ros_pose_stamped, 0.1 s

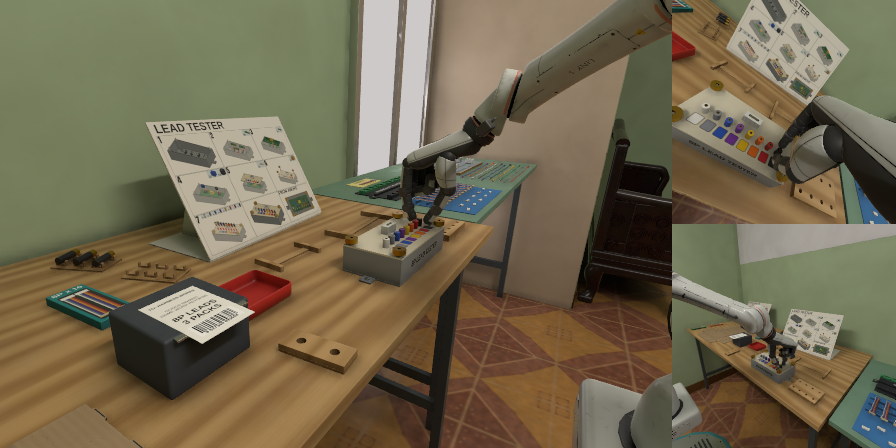R 515 -280 80, 7 0 -100, 100 -4 7, 5, tips 23 49 175, 22 86 178, 10 64 89, -14 61 80, -31 59 72. Base. Camera 255 513 317, 49 -82 -31, -85 -52 2
pose: {position: {x: 0.5148, y: -0.2805, z: 0.0804}, orientation: {x: 0.722, y: 0.691, z: 0.025, w: 0.021}}
gripper: {position: 0.0048}
thumb: {thumb_x: 0.0227, thumb_y: 0.0488, thumb_z: 0.1750}
index: {index_x: 0.0220, index_y: 0.0860, index_z: 0.1779}
middle: {middle_x: 0.0095, middle_y: 0.0637, middle_z: 0.0890}
ring: {ring_x: -0.0142, ring_y: 0.0609, ring_z: 0.0797}
little: {little_x: -0.0313, little_y: 0.0592, little_z: 0.0721}
base: {forward: 0.0000, left: 0.0000, turn_left: 0.000}

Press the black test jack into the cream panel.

pose: {position: {x: 0.5153, y: -0.2798, z: 0.0887}, orientation: {x: 0.722, y: 0.691, z: 0.025, w: 0.021}}
gripper: {position: 0.0060}
thumb: {thumb_x: 0.0217, thumb_y: 0.0468, thumb_z: 0.1760}
index: {index_x: 0.0215, index_y: 0.0863, index_z: 0.1779}
middle: {middle_x: 0.0095, middle_y: 0.0628, middle_z: 0.0957}
ring: {ring_x: -0.0143, ring_y: 0.0592, ring_z: 0.0854}
little: {little_x: -0.0302, little_y: 0.0574, little_z: 0.0769}
